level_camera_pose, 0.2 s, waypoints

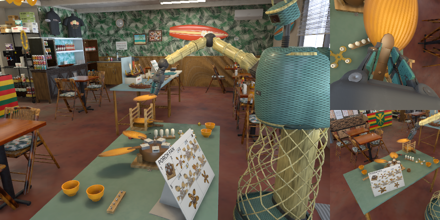R -92 374 1829, -33 90 -30, -85 -14 51, 27. Base. Camera 1491, -1 27 96, 100 2 0
R477593707467590470415486551027 B500500500

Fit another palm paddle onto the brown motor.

R478597693470589467412487546000
